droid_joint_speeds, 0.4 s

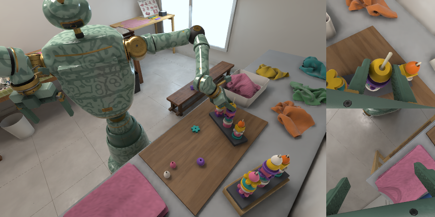R joints 127 32 -97 110 -98 110 -139, 398 -106 370, 0 0 -100, 0 100 0, 110. L joints 43 97 -61 114 60 -88 -44, 368 643 179, 23 71 -67, 95 -31 1, 35. Torso joints 345. Base. Camera 867 227 733, -72 10 -68, 22 97 -9

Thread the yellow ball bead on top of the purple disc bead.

[0.00, 0.00, 0.00, 0.00, 0.00, 0.00, 0.00, 0.00, 0.00, 0.00, 0.00, 0.00, 0.00, -0.01, 0.00, 0.56, 0.000, 0.000, 0.000, 0.000]
